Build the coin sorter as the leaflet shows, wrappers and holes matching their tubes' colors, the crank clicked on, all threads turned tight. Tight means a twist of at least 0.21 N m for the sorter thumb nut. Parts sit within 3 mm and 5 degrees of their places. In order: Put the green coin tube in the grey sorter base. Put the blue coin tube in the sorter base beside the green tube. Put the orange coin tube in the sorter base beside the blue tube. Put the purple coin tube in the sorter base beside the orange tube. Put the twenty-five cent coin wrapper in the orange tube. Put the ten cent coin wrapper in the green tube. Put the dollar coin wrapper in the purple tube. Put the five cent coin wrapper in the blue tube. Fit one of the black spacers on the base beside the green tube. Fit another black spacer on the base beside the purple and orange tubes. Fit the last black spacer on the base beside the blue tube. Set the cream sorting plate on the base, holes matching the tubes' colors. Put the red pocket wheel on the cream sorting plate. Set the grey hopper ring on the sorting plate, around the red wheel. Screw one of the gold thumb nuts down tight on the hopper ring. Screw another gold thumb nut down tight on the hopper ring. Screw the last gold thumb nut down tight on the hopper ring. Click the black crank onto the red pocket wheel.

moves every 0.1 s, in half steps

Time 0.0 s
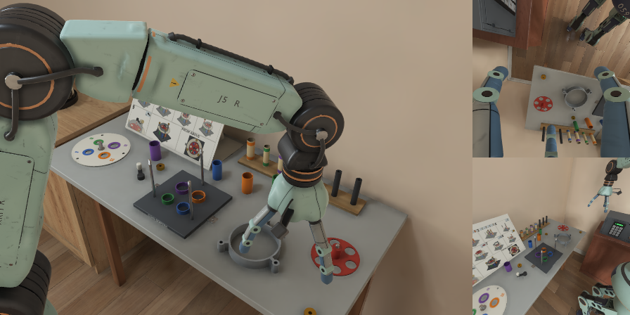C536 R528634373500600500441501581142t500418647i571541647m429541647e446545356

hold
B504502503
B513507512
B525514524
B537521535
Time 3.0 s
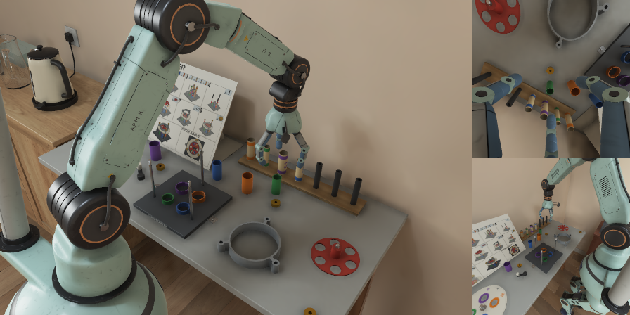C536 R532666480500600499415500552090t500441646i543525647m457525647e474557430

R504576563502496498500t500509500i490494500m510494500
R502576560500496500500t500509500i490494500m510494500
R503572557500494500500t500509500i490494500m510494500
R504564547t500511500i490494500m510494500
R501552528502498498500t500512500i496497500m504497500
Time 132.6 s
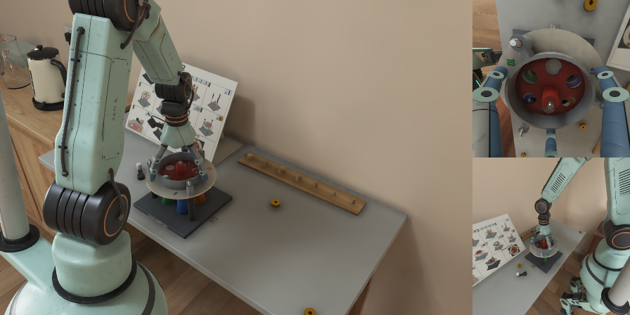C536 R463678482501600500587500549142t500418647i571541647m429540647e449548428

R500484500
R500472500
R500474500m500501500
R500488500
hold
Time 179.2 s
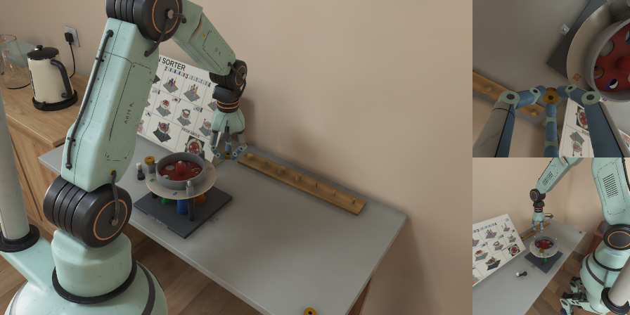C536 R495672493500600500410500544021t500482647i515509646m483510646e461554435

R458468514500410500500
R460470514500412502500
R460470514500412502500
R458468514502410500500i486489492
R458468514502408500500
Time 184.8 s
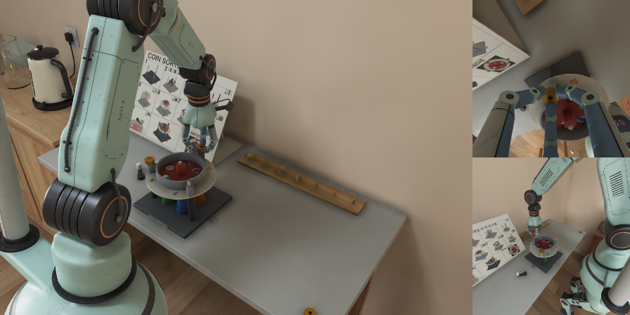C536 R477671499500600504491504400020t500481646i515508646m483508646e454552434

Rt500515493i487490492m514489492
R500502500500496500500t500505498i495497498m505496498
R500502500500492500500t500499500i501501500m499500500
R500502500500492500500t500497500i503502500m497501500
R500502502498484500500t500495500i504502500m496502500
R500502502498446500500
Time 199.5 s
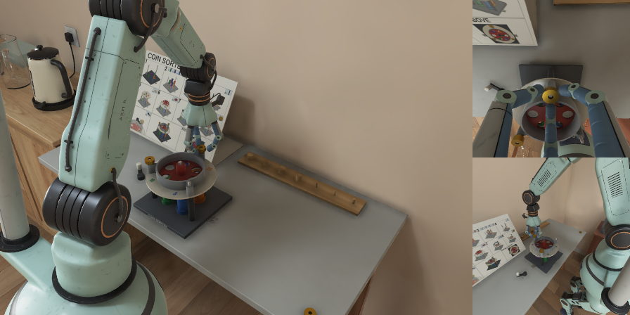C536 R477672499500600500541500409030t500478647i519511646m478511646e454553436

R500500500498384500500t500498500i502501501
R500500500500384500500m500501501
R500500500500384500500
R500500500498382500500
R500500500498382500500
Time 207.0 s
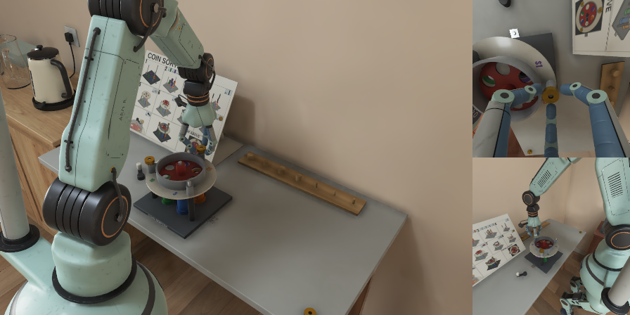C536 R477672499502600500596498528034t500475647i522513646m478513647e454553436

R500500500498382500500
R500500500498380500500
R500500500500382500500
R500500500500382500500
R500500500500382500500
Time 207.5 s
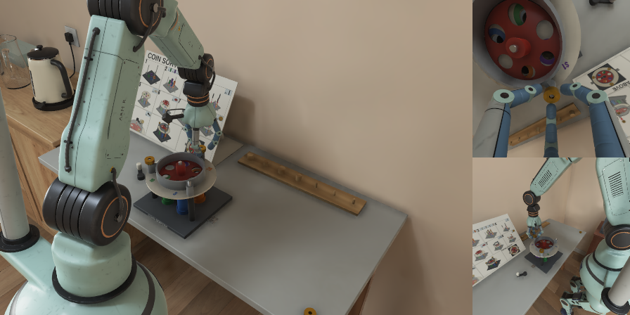C536 R477672499502600501507498600034t500475647i522513646m478513647e454553436

R500500500498380500500
R500500500498382498500
R500500500500384500500
R500500500500382500500
R502500500500384500500
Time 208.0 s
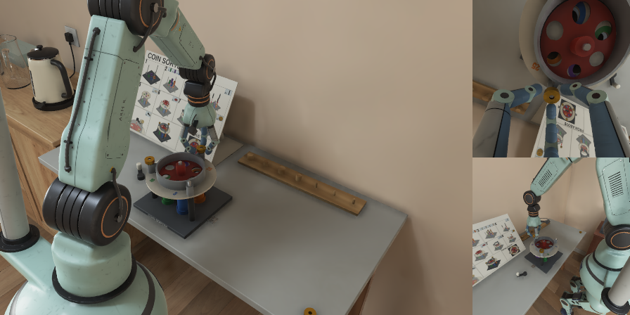C536 R477672499501600502420499560035t500475647i522513646m478513647e454553436

R500500500500382500500
R500500500500382498500
R500500500500382498500
R500500500498384500500
R500500500498380500500
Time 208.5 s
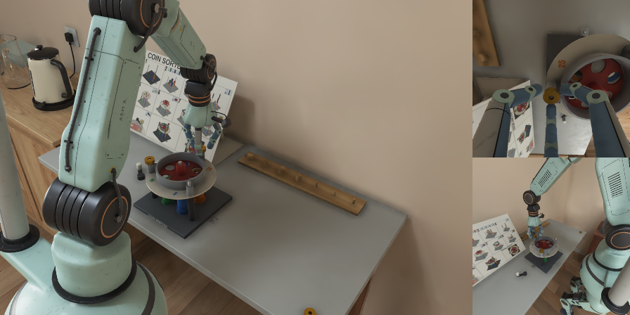C536 R477672499500600501416500446035t500475647i522513646m478513647e454553436

R500500500500390500500
R500500500500432500500
R500500500500476500500
hold
hold
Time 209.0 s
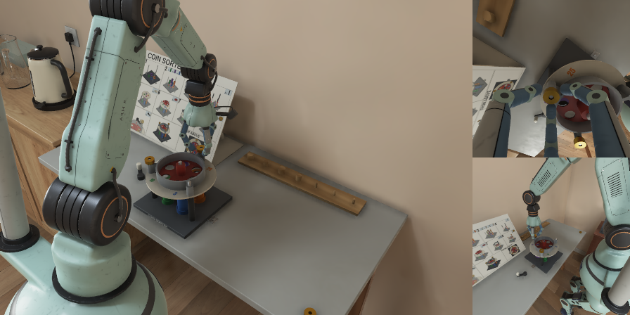C536 R477672499499600500445500417035t500475647i522513646m478513647e454553436

R500500500500504500500t500505500i496498500m505497499
R500500500500506500500
R500500500500506500500t500505500i496498500m505497499
R500500500500506500500t500505500i496497500m502499500
R500500500500508500500t500505500i496497500m499500500
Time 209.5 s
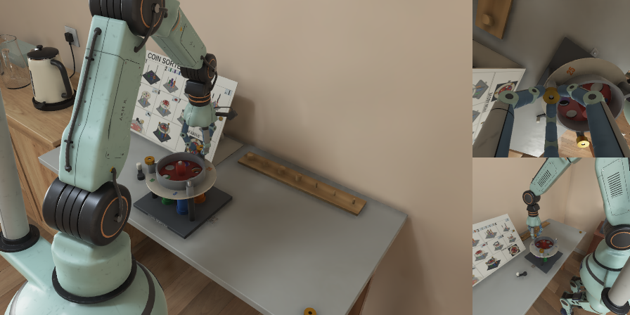C536 R477672499500600501441500419024t500481647i517510647m481511647e454553436

R500500500500516500500t500500499i496497500
R500500500500552500500t500505497i495497497m507496497
R500500498500592500500t500513494i485492491m517491492
R500500500500614500500t500518492i479490487m521488488
R498500500500618500500t500518491i477490486m522486487
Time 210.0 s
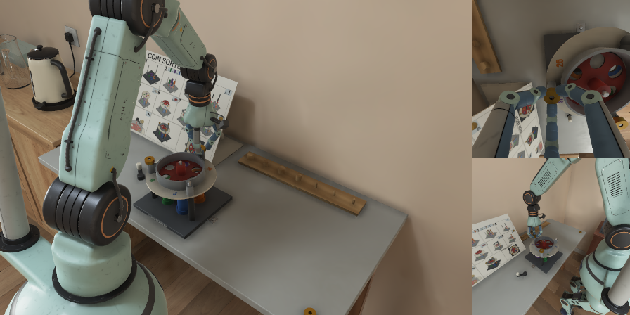C536 R477672499500600501403500478020t500483646i517507646m484511646e454553436

R498500500500616500500t500519490i475489484m523484485
R498500500502616500500t500520489i473490483m524483484
R500498502502616500500m523483484
R500498502500616500500
R500500502500618500500
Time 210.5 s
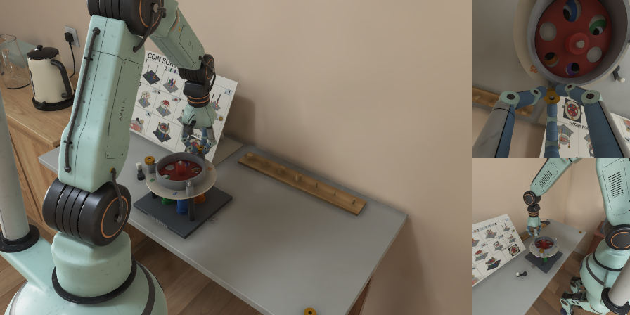C536 R477672499502600501435500576020t500483646i516507646m484511646e454553436

R500500502502616500500
R502498502502614500500
R502498502502616500500t500519490i472492484m523482484
R502500504502614500500
R504500502502618500500
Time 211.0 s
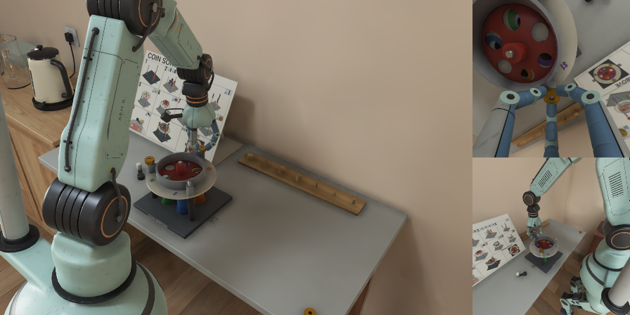C536 R476672499502600501537498593020t500483646i516507646m484510646e454553436

R504498502502618502500
R504500502500618502500
R506500501500616500500
R504498500500618498500
R504500500502616500500i472493483m522482484
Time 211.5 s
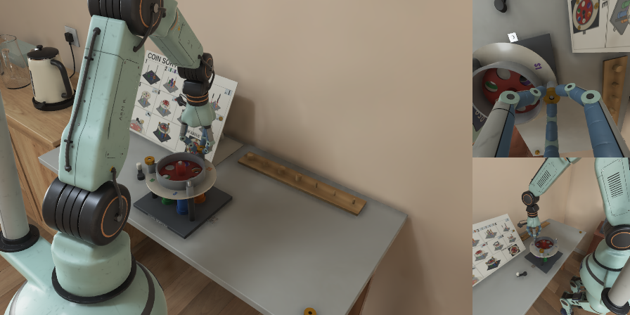C536 R476672499502600499600498509019t500483646i516506646m484511646e454553437

R504500498502612500500
R504498498500596500500i471495483m521481484
R504500498500580500500
R504500498500574500500i470498484m520478484
R502498496500566500500
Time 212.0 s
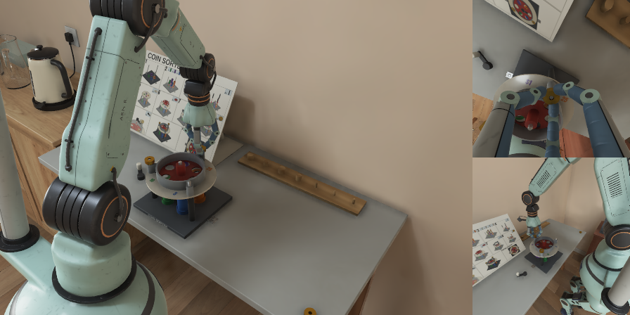C536 R476672499500600499580499439019t500483646i517503645m486513645e454553437

R502498496500542498500t501520489i469501484m518475483
Rt501520489i469503484m517473483
R502498496500504500500
Rt501519489i468505484m516472483
Rt501520489m516471483
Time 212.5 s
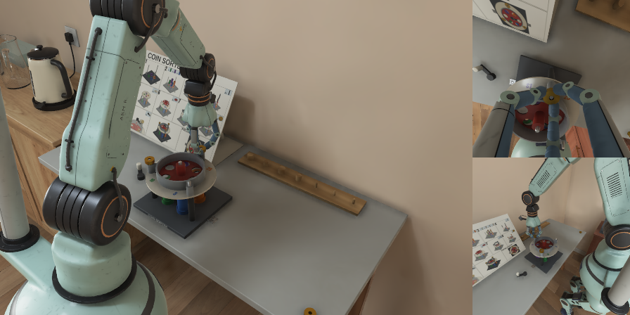C536 R476672499500600499567499426019t500483646i517502645m486513645e454553437

R502498496500506500500t501520489i468506484
R502498496500528500500t501520489m516470482
R502498496500548500500t501520489m516470482
R500498496500538498500t501520489
Rt502520489
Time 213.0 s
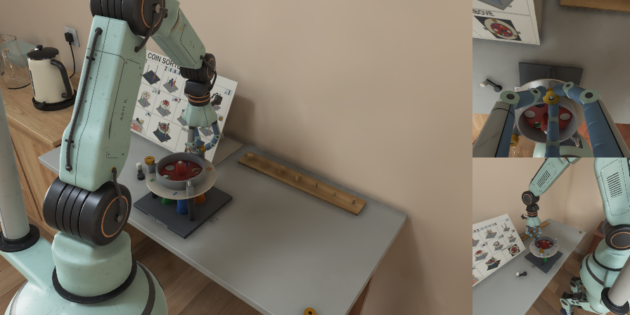C536 R477672499501600500548499412019t500483646i517503645m486513646e454553437

R500498496500504500500t502520489
Rt502520489
Rt502520489
Rt501515493i475502489m515477487
Rt500505498i492500497m505493497
Rt500499500i501501500m499500500
Rt500497500i502503500m497501500
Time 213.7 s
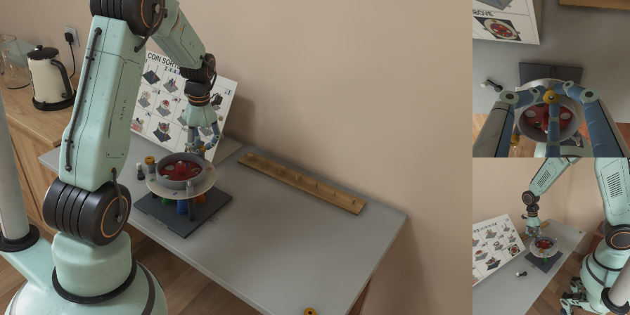C536 R476672499500600500547499412023t500481647i519502645m486514646e454553437

Rt500496499i503504500m495502500
Rt500491500i507508501m490502501
Rt500491500i508510501m492501501
Rt500495501i504509501m495499501
Rt500499500i500505500m498499500
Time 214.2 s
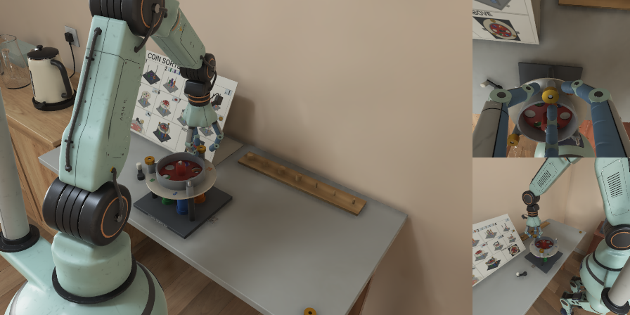C536 R477672499500600500547499412041t500471647i526513646m476515647e454553437

Ri498502500
R500498500
R500494500
R500486500
R500470500
R503458494
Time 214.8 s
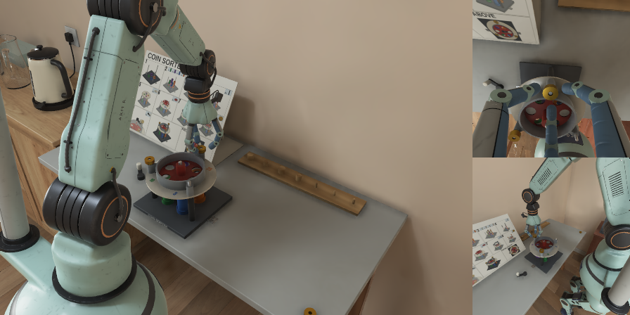C536 R477669499500600500547499412040t500472646i524514646m476515646e453552435

R521466466500496500500
R542486434500492500500
R557506409500488500500
R562518397500486500500
R564524396500486500500
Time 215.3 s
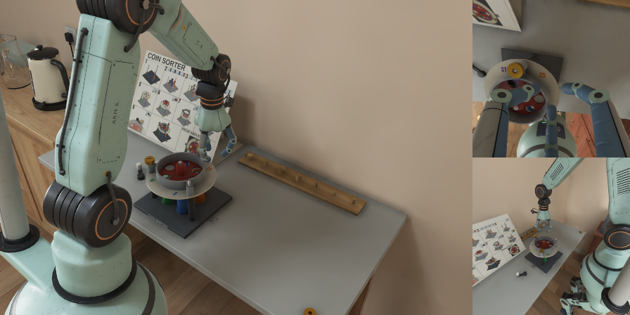C536 R486666484500600500553500415040t500472646i524514646m476515646e454547423

R567526392498486500500
R564526394498488500500
R567526392498486498500
R564526396498486498500
R566526394498486498500
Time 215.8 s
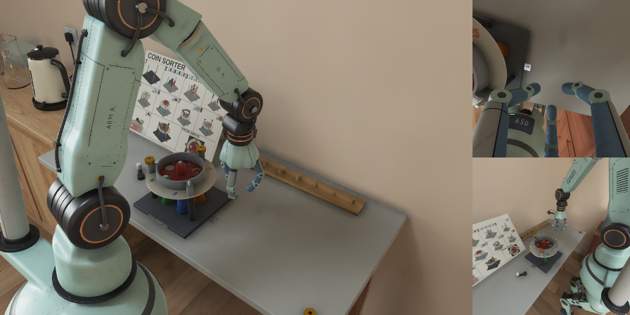C536 R506673452500600500564500424040t500472646i524514646m476515646e459546416

R566526394498486500500
R566526394498486500500
R567528392498486498500
R566526394498486498500
R566526396498486498500
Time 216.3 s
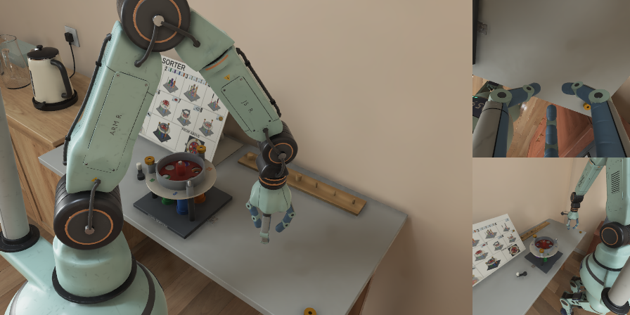C536 R524680423500600501574501433040t500472646i524514646m476515646e471550411

R566526396498488498500
R568528394498488500500
R566530396498486500500
R559540407498488498500
R549552424498490498500
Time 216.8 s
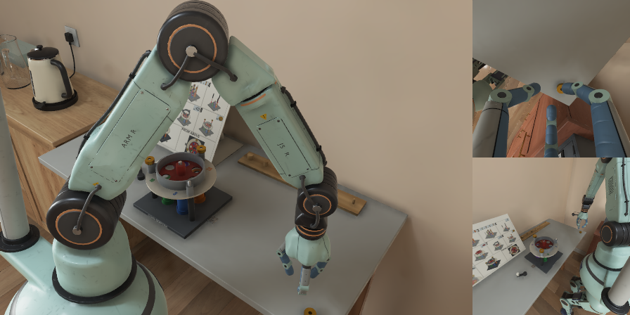C536 R542688395500600501581501442040t500472646i524514646m476515646e488557401

R530556455
R514552481
R504532496
hold
hold
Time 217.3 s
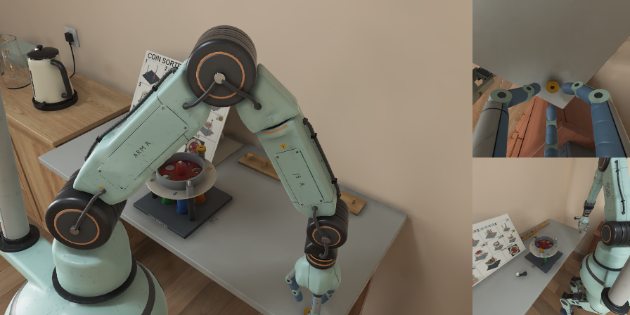C536 R546699389500600500583500444040t500472646i524514646m476515646e497564398

R500500500500498500500
R500500500
hold
R500502500t500504500i496498500m504497500
R502516500
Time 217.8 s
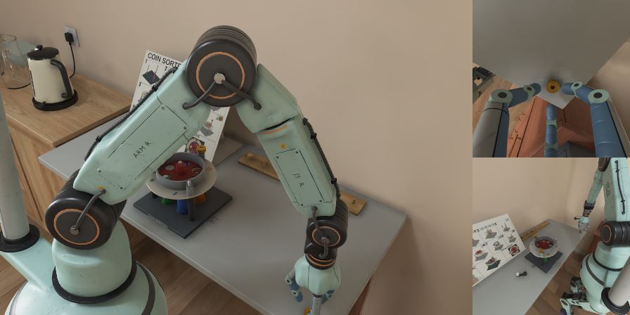C536 R546699389500600500583500444039t500472646i524514646m476514646e497564398

R506532501t500504500
R506538501t500504500i496498500m504497500
R502536500t500504500m504498500
R500522500t500504500i496498500m504498500
Rt500504500i496498500m499500500
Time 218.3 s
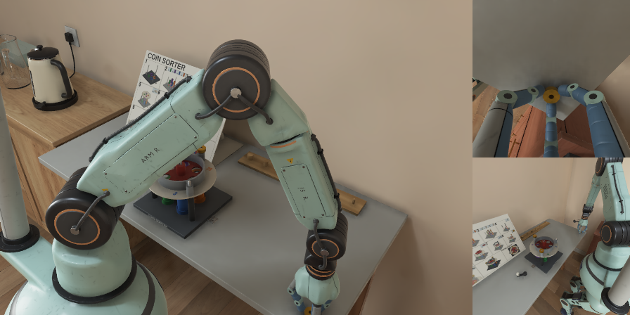C536 R547707389500600500583500444025t500479646i518511646m482510647e503570398

Rt500499500i496498500m499501500
Rt500502499i498498499m504498499
Rt500506497i493495496m509495496
Ri495496497
R498496500t500508497i492495496m509495496
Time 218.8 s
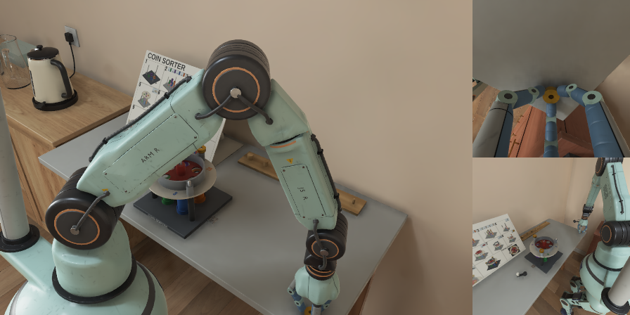C536 R547707389500600500583500444022t500480646i516509646m483510646e503570398

R498476502500498500500t500509497i490494495m510494496
R493456505500490500500m510494495
R478454522500460500500i489493494
R460462540500430500500t500509496m510493495
R451468548500416500500i488493494m511493495
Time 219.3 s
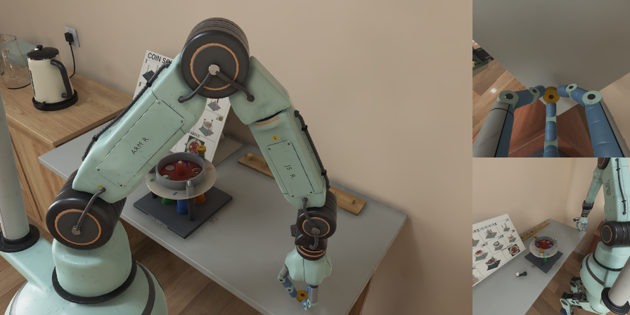C536 R540697395500600500598500478021t500481646i516509646m484509646e494562401

R449470549500412500500t500511495i487492493m513492493
R449472549500410502500t500512494i485491492m515492492
R449472549500410502500
R451472550502410502500
R451472550502412502500
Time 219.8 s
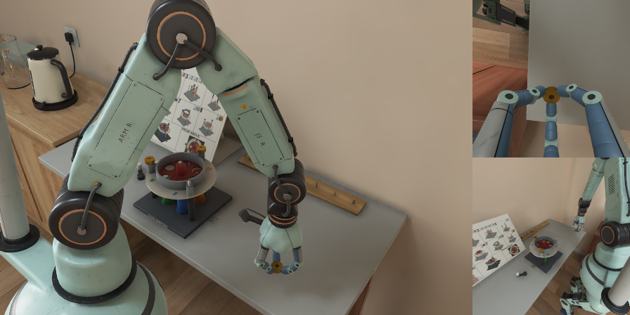C536 R528690407500600500585500552021t500482646i516510646m484509646e481554407

R451472550500412500500
R449472549500410500500
R449472549500412502500
R449472549500412502500
R449472549500412502500t500511495i486490491
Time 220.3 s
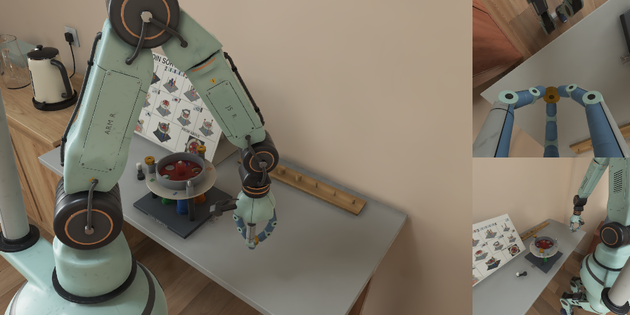C536 R512682422501600499510501600021t500482646i516510646m484509646e466547411

R451472550502410502500
R449472549502410502500
R449472549500412500500
R449472549500410500500
R451472548502412502500
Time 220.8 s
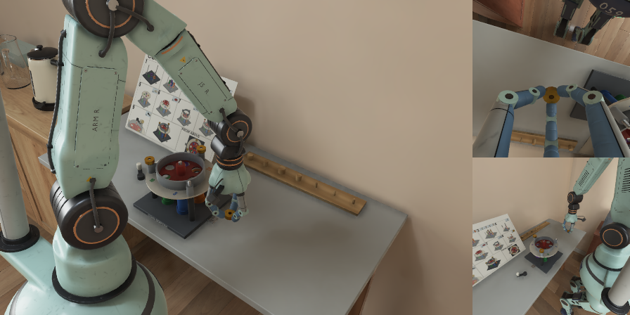C536 R498674435501600499431502573021t500481646i516509645m484509646e452543409

R451472550502412502500
R451472550500412502500
R449472549500412502500
R449472549502412502500
R451472550502412502500
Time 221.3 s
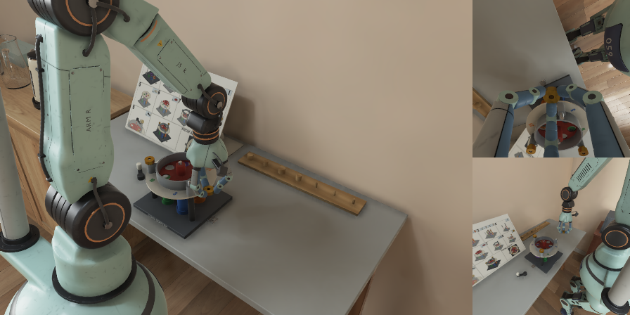C536 R485666449501600500400501497021t500481646i516509645m484509646e443541405

R451472552502410500500
R451472550502412502500
R453474546502416502500
R464494537502434502500
R476512524500456502500
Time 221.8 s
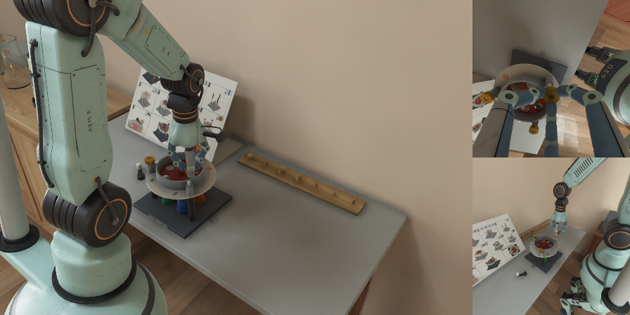C536 R473662460501600501427501431021t500481646i516509645m484509646e441541402

R489514513500480502500
R497504506502494500500
R500500500502500500500t501511495i486490492m514491493
hold
hold
hold
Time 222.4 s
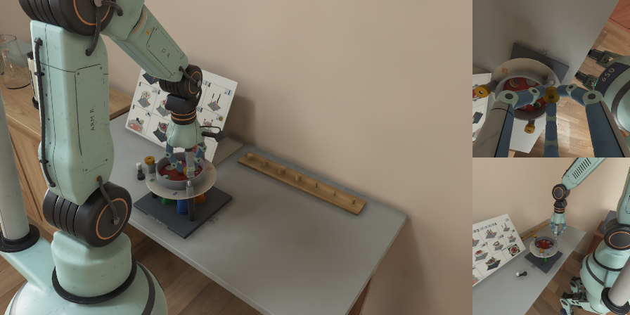C536 R472663461501600501431501427021t500481646i517509645m484509646e442541404

R500512500
R500524500
R500528500
R500524502
R500520500
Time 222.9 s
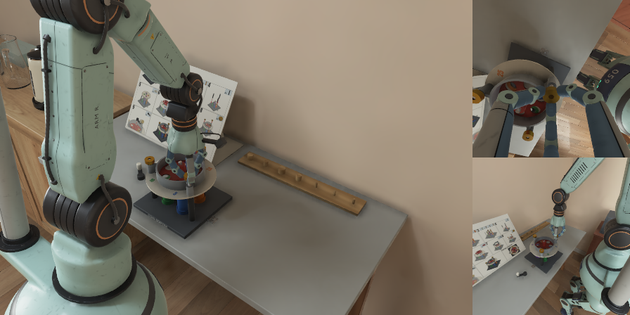C536 R472668462501600501431501427021t500481646i517509645m485509646e444542408

R500514500
R500506500
R500502500
hold
hold
R500504500t501515493i482488490m517489490
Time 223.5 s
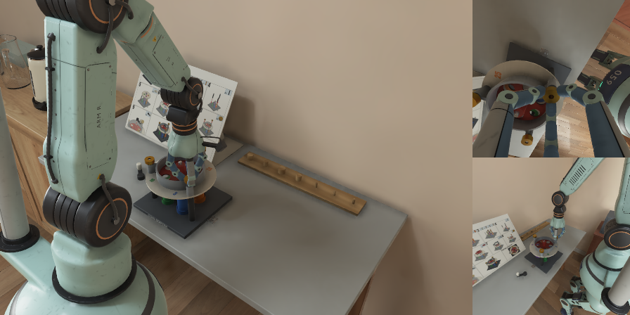C536 R472670462501600501431501427021t500481646i517509645m485509646e445542410

R500506500t501516492i481488489m518488489
R500506500t501516492
R500506500500508500500t501516492i481487488
R502504502500548500500
R502502502500592500500
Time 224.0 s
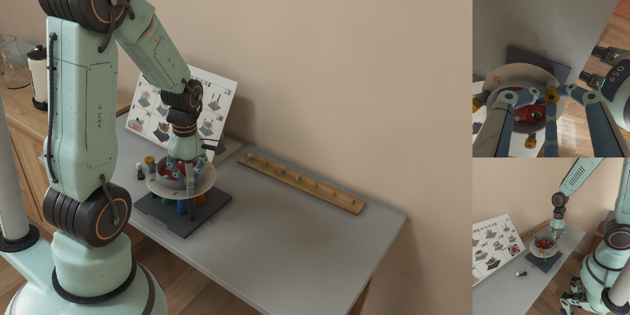C536 R472671461501600501427501432020t500482646i517509646m485509646e446542411

R502502502500614500500
R502504502500620500500
R504504502500620500500
R504502502500618500500
R504502500500618500500t501515492i480488488
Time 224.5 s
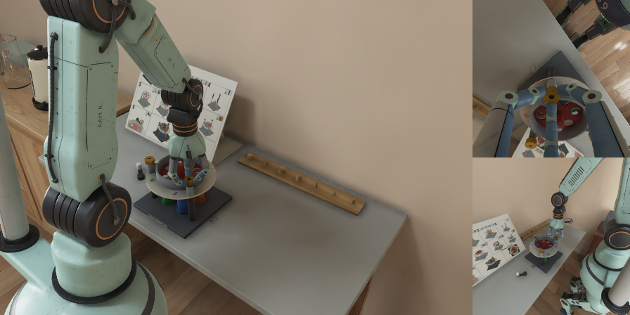C536 R472671462501600500408501540020t500482646i517508646m486509646e446542411

R504504500500620498500t501516492
R504502500500620498500t501515492
R504502500500620500500t501515493m516488490
R504504500502620500500t501515493
R502502498502620500500t501516493i479489489
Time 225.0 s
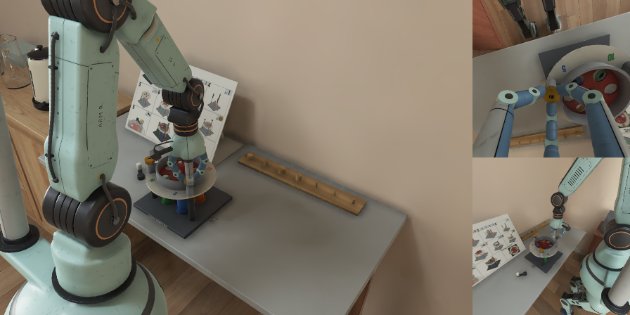C536 R472671461501600499496501600020t500481646i518508646m486509645e446543411

R502502498500618500500t502516492i479490488m515488490
R502504498500620500500t502516492i478489488
R502504498500620500500t502516492
R502502498500620500500t502516492
R500502498500622498500t502516492
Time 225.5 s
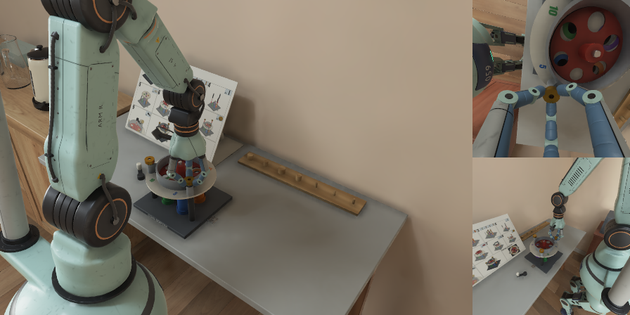C536 R472671461500600499587501549020t500481646i518508646m486508645e446543411

R500504500500620498500t502516492i478489487m515489490
R500504500500620500500t502516492
R500502500500620500500t502516492
R500502500500620498500t502516492m515489491
R500504500500618498500t502516492
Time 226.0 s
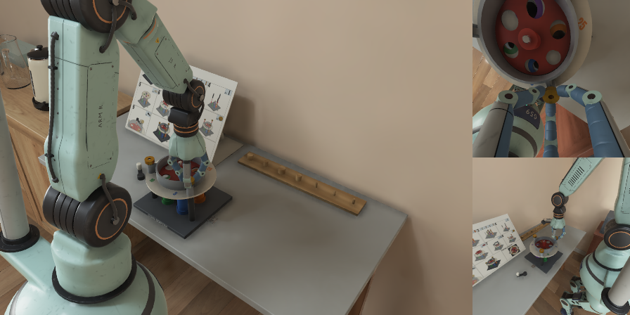C536 R472672461500600500589500454020t500481646i516508645m485508646e446542411

R500502500502620500500t502516492
R500502500500618500500t502516492
R500504500500620500500t502517492
R500502502500610500500t502516492m517490491
R500502502500570500500t502516492i480487488
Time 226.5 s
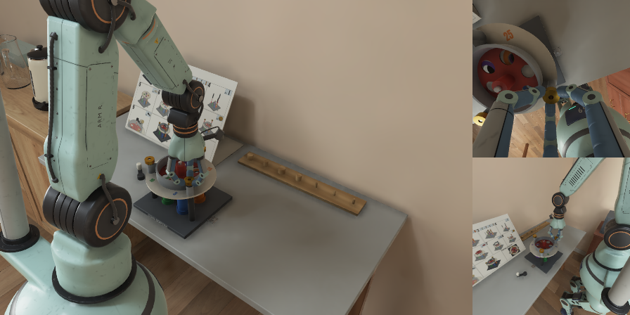C536 R472672461500600501490501401020t500481646i516509645m484507646e446542411

R500504500500526498500t502516492
R500502500t502516492i481487488m517490490
Rt502516492
Rt501512494i485490491m513493493
R500504500500496500500t500504498i495497497m504497498
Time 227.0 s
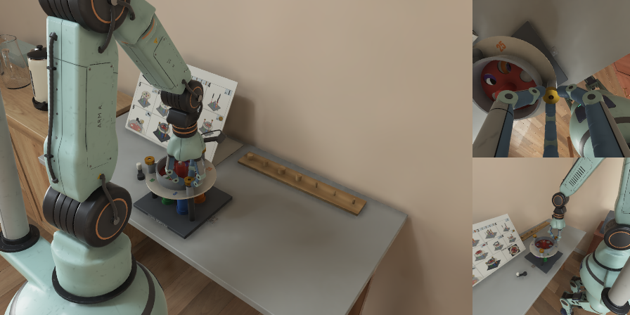C536 R472672461501600501478501402020t500481646i516509645m484508646e446542411

R500504500500494500500t500499500i501501500m499500500
R500502500500494500500t500497500i503501500m497501500
R500502500498486500500t500497500i503501500m497502500
R500502500498446500500
R500500502500404500500i501501500m498502500
